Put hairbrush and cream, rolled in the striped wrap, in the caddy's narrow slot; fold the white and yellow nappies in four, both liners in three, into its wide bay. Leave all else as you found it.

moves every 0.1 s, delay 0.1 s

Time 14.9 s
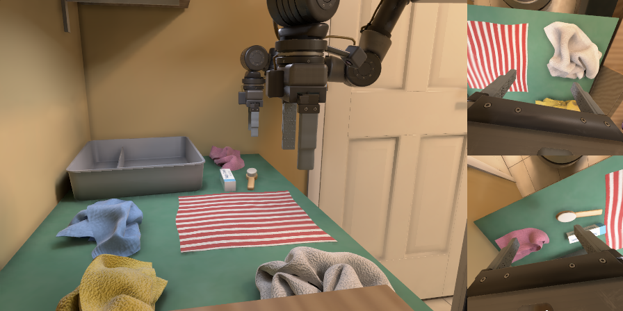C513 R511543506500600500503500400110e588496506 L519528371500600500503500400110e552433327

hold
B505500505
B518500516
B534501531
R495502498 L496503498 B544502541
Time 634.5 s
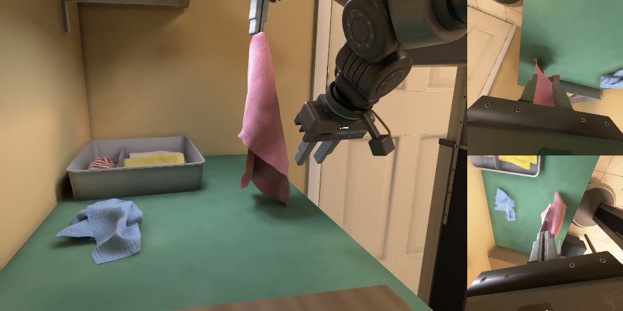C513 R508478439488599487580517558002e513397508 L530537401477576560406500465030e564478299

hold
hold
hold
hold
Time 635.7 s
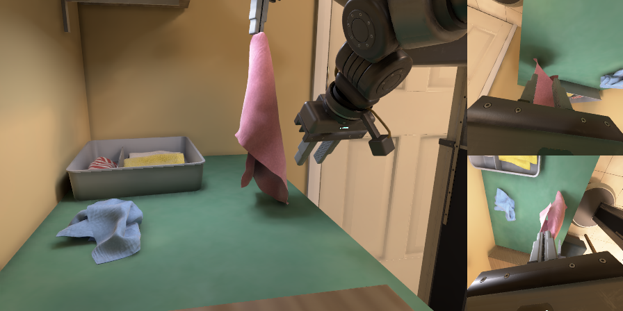C513 R508478439488599487580517558002e513397508 L530537401477576560406500465030e564478299

hold
hold
hold
hold
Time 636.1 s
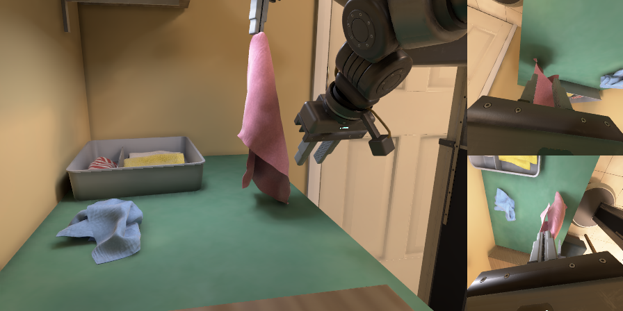C513 R508478439488599487580517558002e513397508 L530537401477576560406500465030e564478299

hold
hold
hold
hold
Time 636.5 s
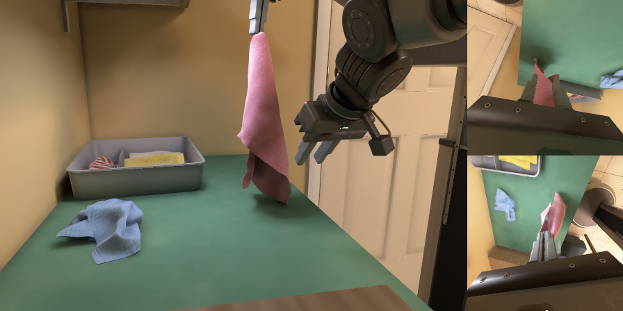C513 R508478439488599487580517558002e513397508 L530537401477576560406500465030e564478299

hold
hold
hold
hold
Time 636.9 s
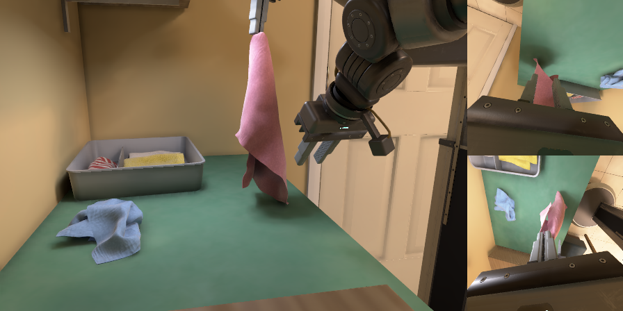C513 R508478439488599487580517558002e513397508 L530537401477576560406500465030e564478299

hold
hold
hold
hold
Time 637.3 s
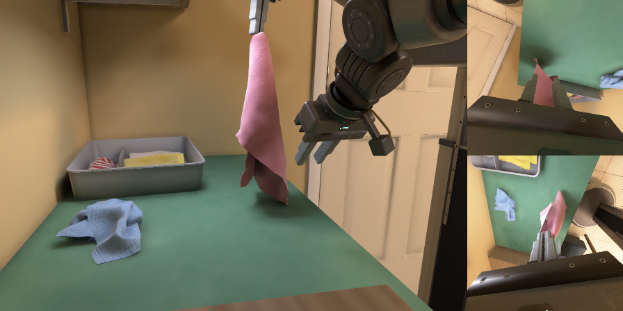C513 R508478439488599487580517558002e513397508 L530537401477576560406500465030e564478299

hold
hold
hold
hold
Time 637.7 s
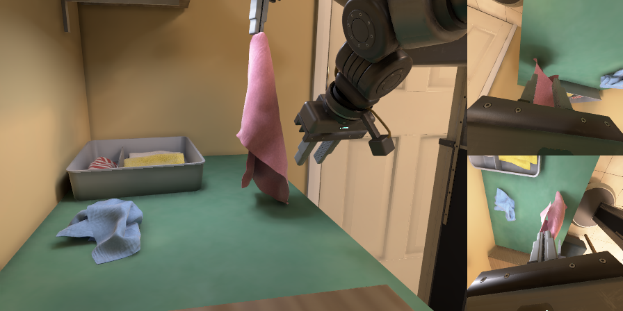C513 R508478439488599487580517558002e513397508 L530537401477576560406500465030e564478299

hold
hold
hold
R500499500500497500500 L500499501
R501497500501492500500 L499498501
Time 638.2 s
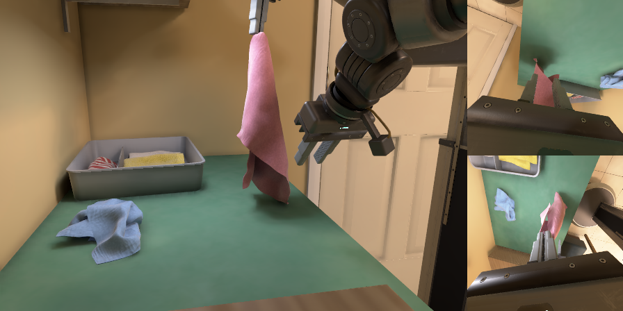C513 R508478439488599487580517558002e513397508 L530537401477576560406500465030e564478299

R501496499501486501500 L499497501500501500500
R502495499502483502500 L499497501501501500500
R502495499502481502500 L499497501501502500500
R502494499502480502500 L499496501
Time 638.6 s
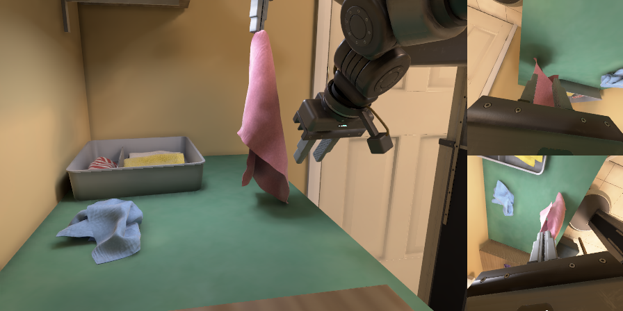C513 R508477438489599487570517570002e514396508 L530536401478576561406500466030e564477300

R502494498502479502500 L498496501500502500500
R502494499502479502500 L498496502
R502495499502480501500 L498496502501502500500
R502495499502480501500 L499496501
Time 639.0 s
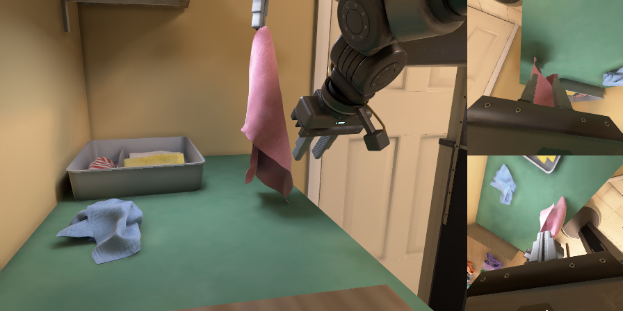C513 R509475438490599487545516588002e515394508 L529535402480576562405500469030e563476300

R502495499502480502500e505493498 L499496501501501500500
R502495499502480502500 L499496501500502500500
R502496499502480502500 L499496502
R502497499502480502500 L498497502501502501500
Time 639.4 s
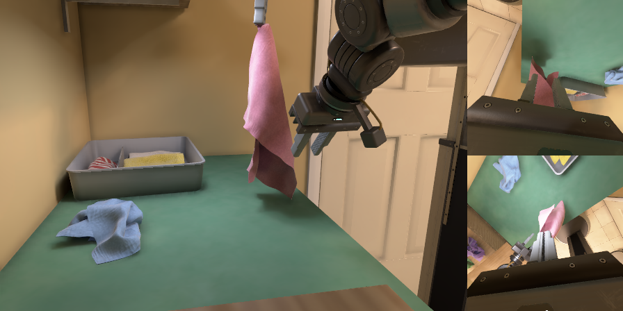C513 R510473437491599487523514596002e516393507 L529533402481575563405500470030e562475300

R501498499501480502500 L498497502
R502499499501480502500 L499497501501501500500
R502499499501480502500 L499496501500502500500
R502499499502480502500 L499496501500502500500
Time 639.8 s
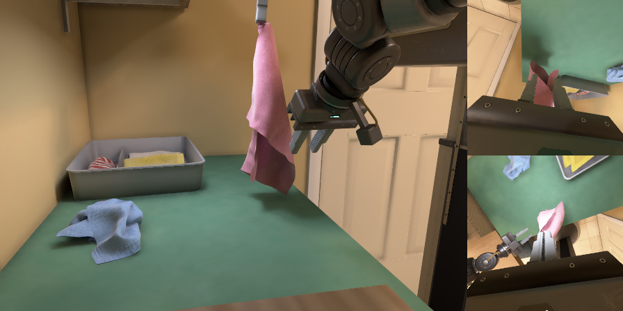C513 R510472437492599487492512599002e517392507 L528532403482574564404500472030e562475300

R502499499502480501500 L499496501501502500500
R502499499502480501500 L499496501
R503499499501480502500e503496499 L499496501501501500500
R503499499501480502500 L498496502500502500500
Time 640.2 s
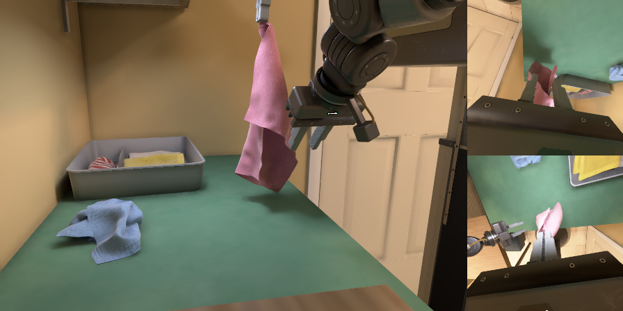C513 R511472436494599488466509594002e518391506 L528530403483574565403500475030e561474300

R502499499501480502500 L498496502
R502499499501480502500 L498496502501502500500
R501499499501480502500 L499496501
R502499499502480502500 L499496501501501500500
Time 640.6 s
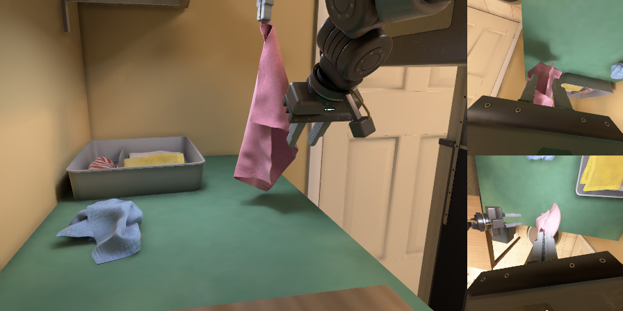C513 R512472436494599487442507581002e518390506 L527529404485573566403501477030e560473300

R502499499502480502500 L499496501500502501500
R503499499501480502500 L499496502
R502499500501480502500e504495499 L499497501500502500500
R502499500501480502500 L499496502
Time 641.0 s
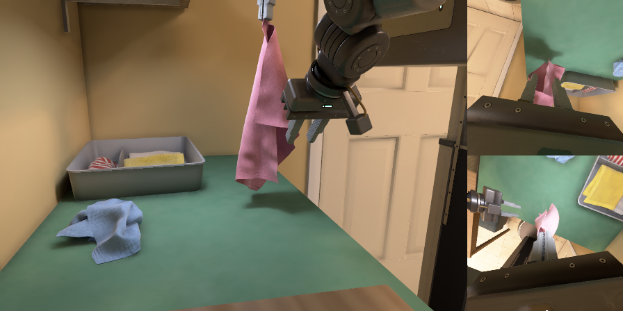C513 R513471435495599488422504562002e519389505 L527527404486573567402500479030e560472301

R502499500501480502500 L498496501501502500500
R502500499501480502500 L499496501
R502500499501480502500 L499497501501502500500
R502500499501480502500 L499496502
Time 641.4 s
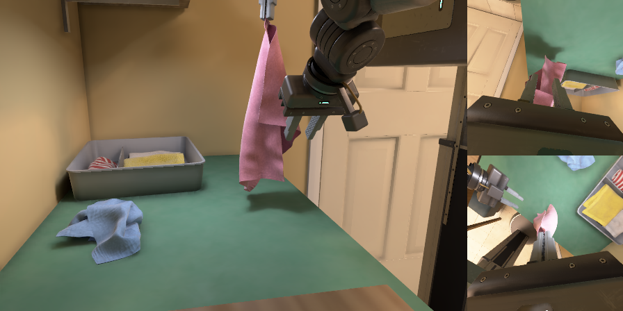C513 R513471435495599488409501542002e520388505 L526526404487573568402500481030e559472301

R502500499501480502500 L498496502501501500500
R502500500501480502500 L499496501501501500500
R502500500501480502500 L499496501501502500500
R502500499501480502500 L499496501
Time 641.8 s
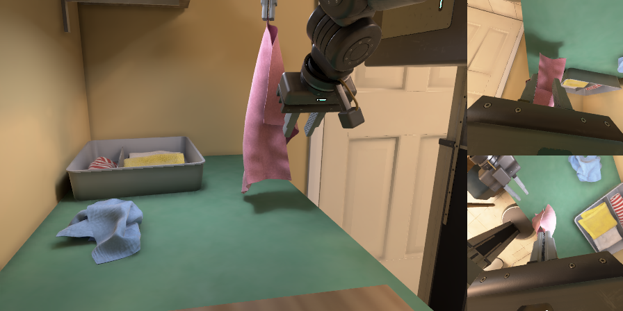C513 R514471435496599488401498517002e520387504 L526525405488572569402500483030e559471301

R502500499501480502500e504496499 L498496502500502500500
R502499499501480502500 L498496501
R503499500501480502500 L498496501501502501500
R503499500501480502500 L499496501
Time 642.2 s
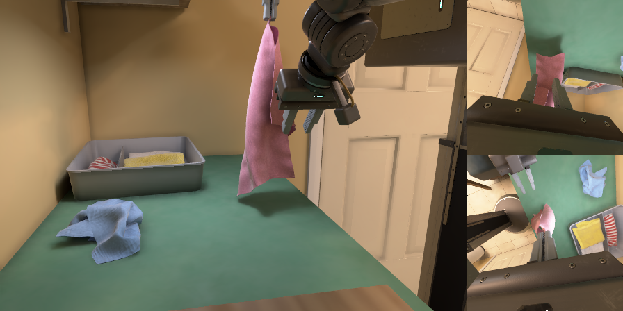C513 R515471435496599489401495489002e522386504 L525523405490572569401501485030e558470301

R502500499501480502500 L499496501501502500500
R502500499500480501500 L499496502
R501500499500483501500 L499497502
R501500500500488501500 L499498501500501500500
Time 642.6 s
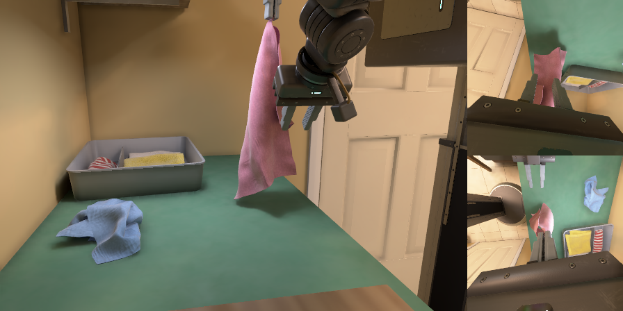C513 R516471434497599489407493463002e522385504 L524522406491571570401500487030e557470301

R501500500501494501500
hold
hold
hold
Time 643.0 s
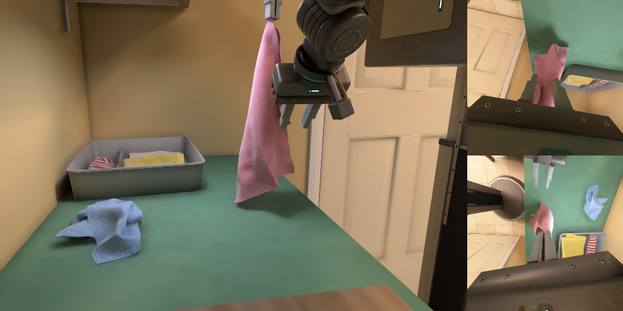C513 R516471434497599489412492453002e522385503 L524521406492571570401500488030e557469302

hold
hold
hold
hold
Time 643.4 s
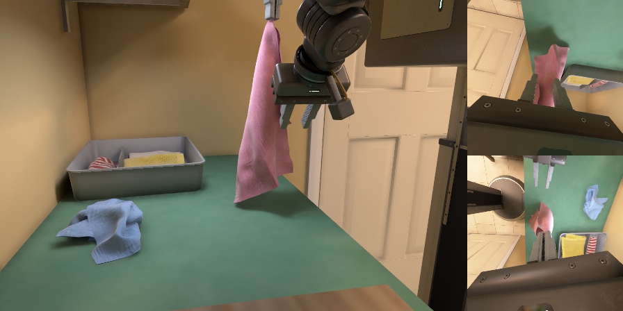C513 R516471434497599489412492453002e522385503 L524521406492571570401500488030e557469302

hold
hold
hold
hold
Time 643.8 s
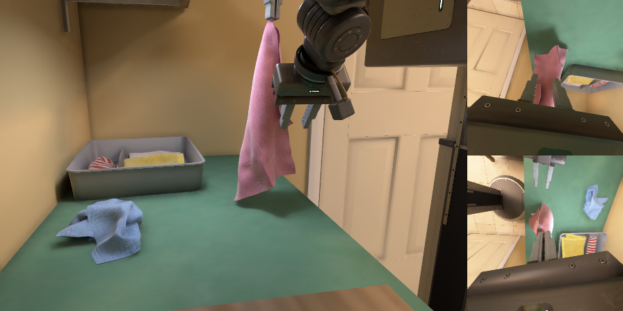C513 R516471434497599489412492453002e522385503 L524521406492571570401500488030e557469302

hold
hold
hold
hold
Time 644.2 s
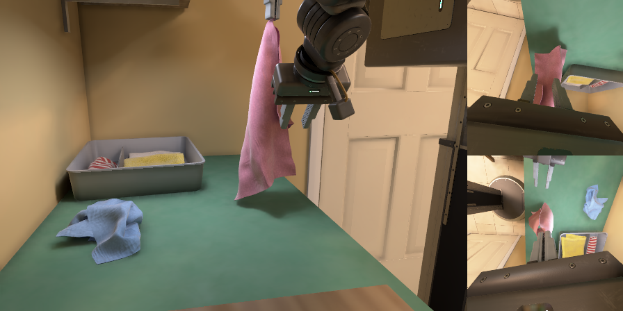C513 R516471434497599489412492453002e522385503 L524521406492571570401500488030e557469302

hold
hold
hold
hold
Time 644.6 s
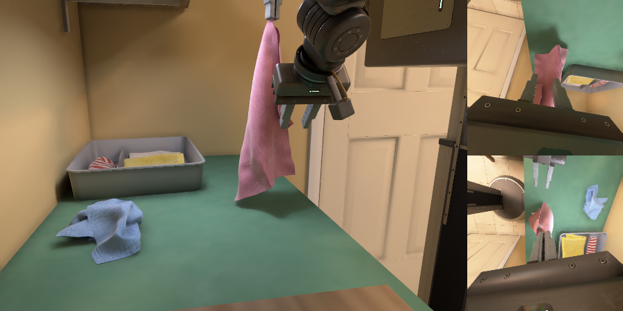C513 R516471434497599489412492453002e522385503 L524521406492571570401500488030e557469302

hold
hold
hold
hold
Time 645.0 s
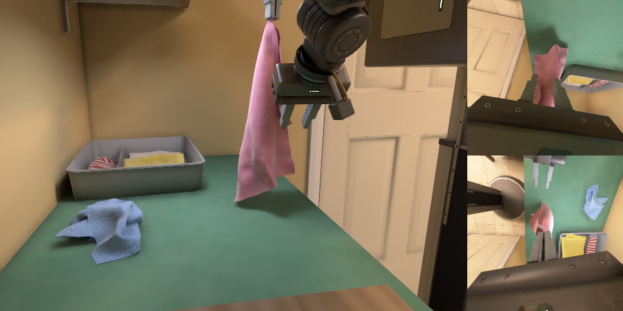C513 R516471434497599489412492453002e522385503 L524521406492571570401500488030e557469302

hold
hold
L500499504500501500500
L500499508500502501496
L500498514500503501500
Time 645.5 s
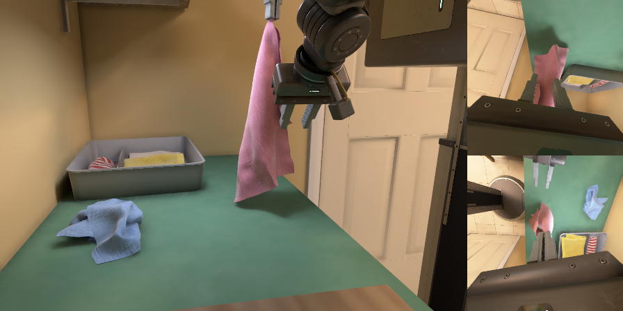C513 R516471434497599489412492453002e522385503 L524521407492571570401500489030e556469303

L499498517500504501493
L499497519500505501500
L499497520500505501500
L499497520500505501500
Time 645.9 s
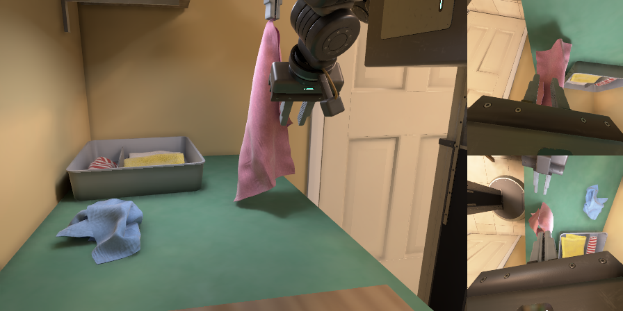C513 R516471434497599489412492453002e522385503 L524520413495571571400499495023e550470308

L499497519500505501495e484497516
L500497519500505501500e484495516
L500497519500505501500
L500498516500504500500
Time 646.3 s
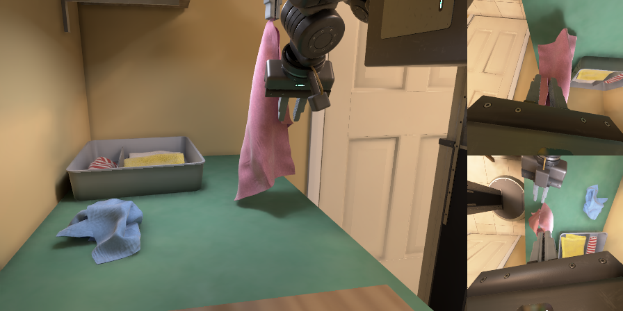C513 R516471434497599489412492453002e522385503 L523519420499571571400498500018e545469312

L499498512500503500500
hold
hold
L501500500
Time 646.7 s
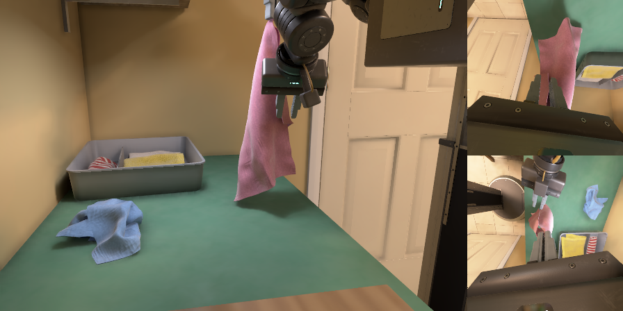C513 R516471434497599489412492453002e522385503 L523519425502571571400498505018e542469317

hold
hold
hold
hold
L500502502
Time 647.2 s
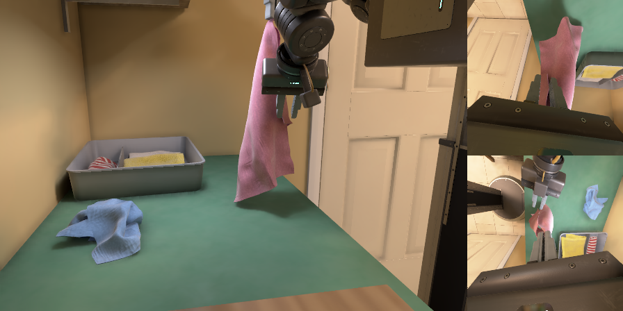C513 R516471434497599489412492453002e522385503 L523519425502571571400498505018e542469317

L500504503500500500497
L500507505
L500509507
L500511508
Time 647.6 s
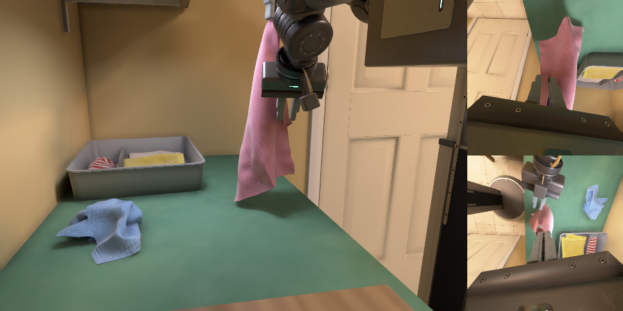C513 R516471434497599489412492453002e522385503 L523521426502571571400498505015e541471318

L499511507
L499509506
L500506505
hold
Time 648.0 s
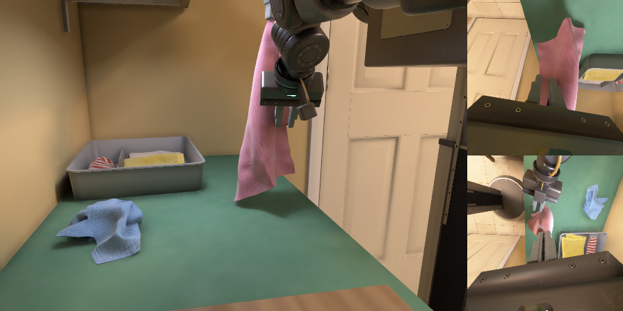C513 R516471434497599489412492453002e522385503 L523524429502571571400498505015e540473320

hold
hold
hold
hold
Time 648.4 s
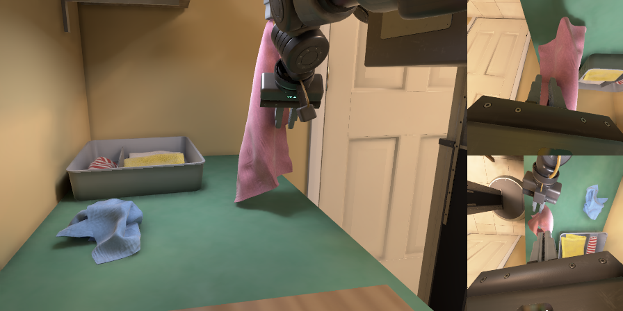C513 R516471434497599489412492453002e522385503 L523525429502571571400498505015e540474321

hold
hold
hold
hold
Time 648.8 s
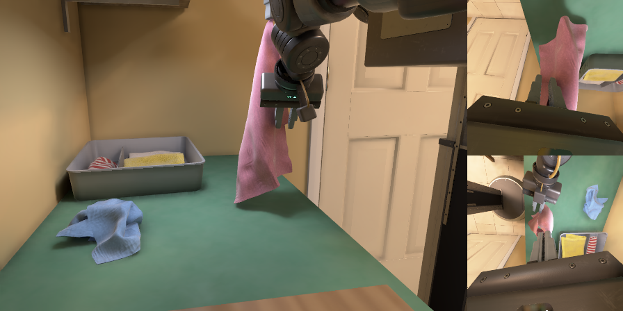C513 R516471434497599489412492453002e522385503 L523525429502571571400498505015e540474321

hold
hold
hold
hold
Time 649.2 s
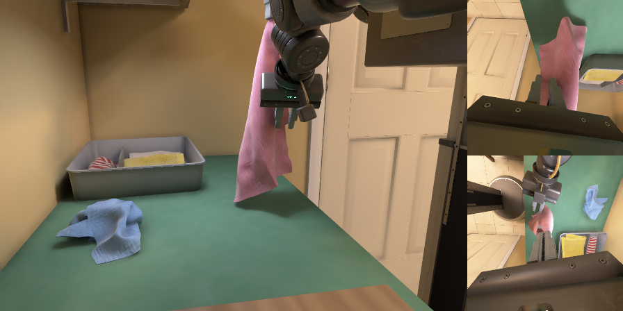C513 R516471434497599489412492453002e522385503 L523525429502571571400498505015e540474321

hold
hold
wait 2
L499499499
L498497497500500500504
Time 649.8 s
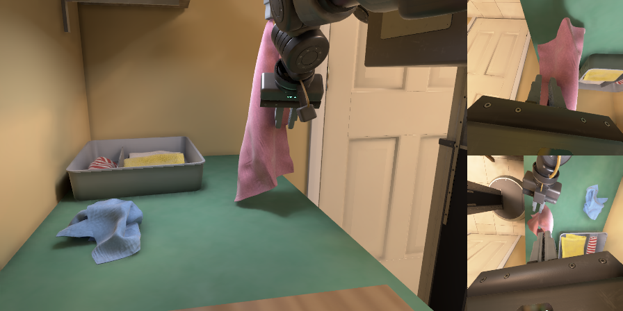C513 R516471434497599489412492453002e522385503 L523525429502571571400498505015e540474321

L497495495
L497494495500500500505
L497494495
L498496496
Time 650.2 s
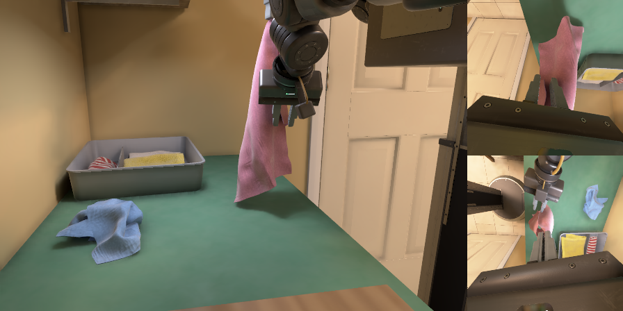C513 R516471434497599489412492453002e522385503 L522523427502571571400498505020e541472320

L499498498
hold
hold
hold
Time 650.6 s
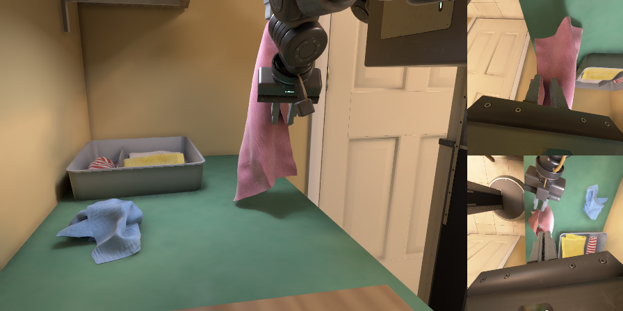C513 R516471434497599489412492453002e522385503 L522522427502571571400498505020e541471319

hold
hold
hold
hold
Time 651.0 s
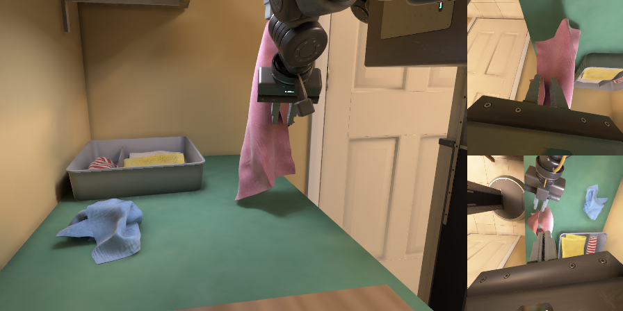C513 R516471434497599489412492453002e522385503 L522522427502571571400498505020e541471319

hold
hold
hold
hold
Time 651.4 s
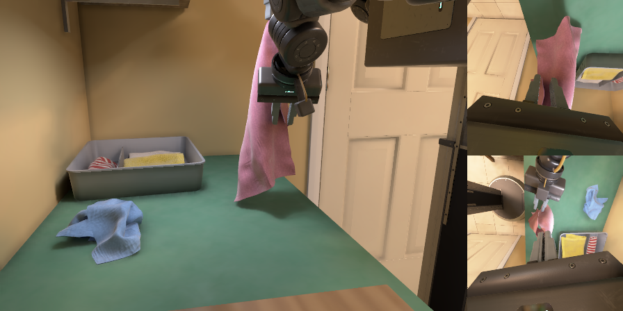C513 R516471434497599489412492453002e522385503 L522522427502571571400498505020e541472319

L500500501
L501501503
L501503505
L502504506
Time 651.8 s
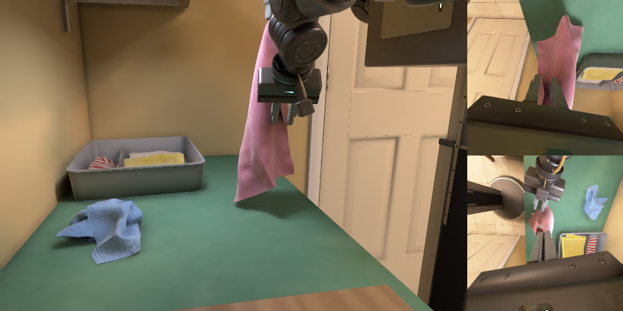C513 R516471434497599489412492453002e522385503 L522523428502571571400498505020e540472320

L502504506
L503503506
L502503505
L502502504
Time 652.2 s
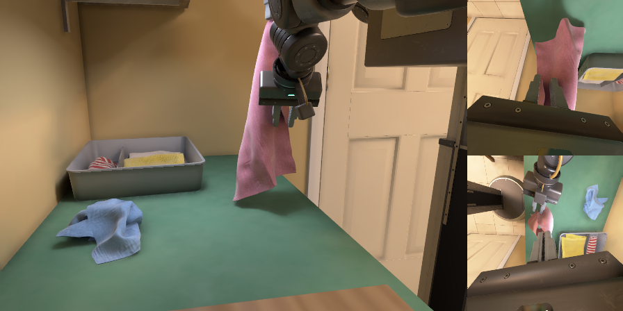C513 R516471434497599489412492453002e522385503 L523524430502571571400498505020e540473321

hold
hold
hold
L500500500
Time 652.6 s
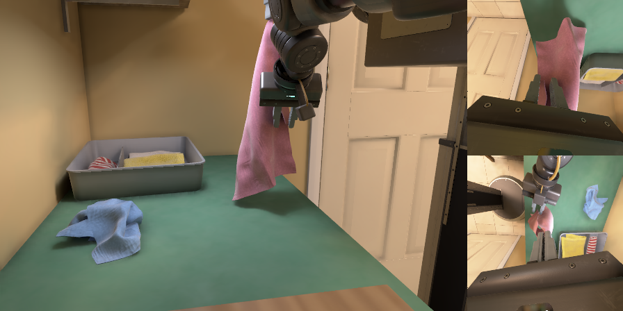C513 R516471434497599489412492453002e522385503 L523525430502571571400498505020e539474322

hold
hold
hold
hold
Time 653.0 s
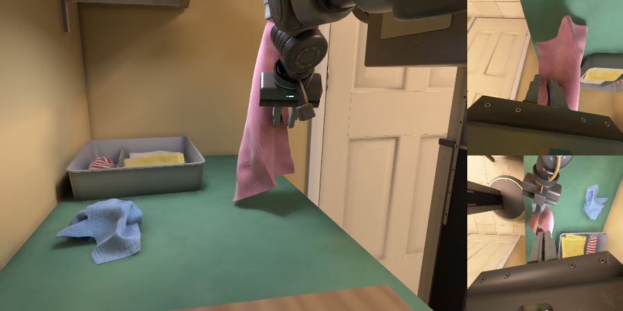C513 R516471434497599489412492453002e522385503 L523525430502571571400498505020e539474322

hold
L500500500500500500490
hold
hold
hold
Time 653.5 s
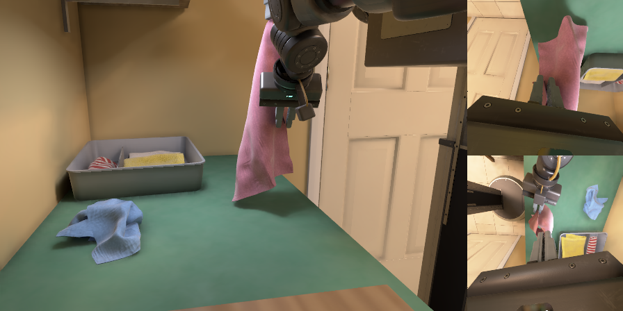C513 R516471434497599489412492453002e522385503 L523525430502571571400498505010e539474322

L500500500500500500490
hold
hold
hold
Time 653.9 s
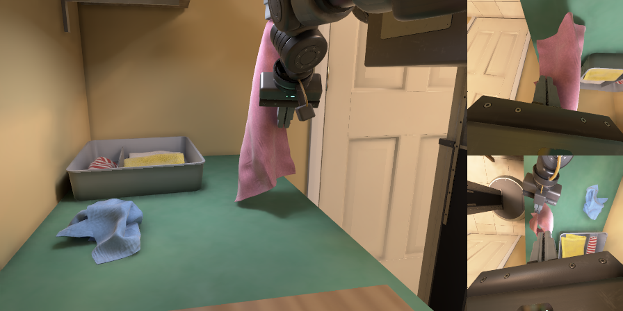C513 R516471434497599489412492453002e522385503 L523525430502571571400498505002e539474322

hold
hold
hold
hold
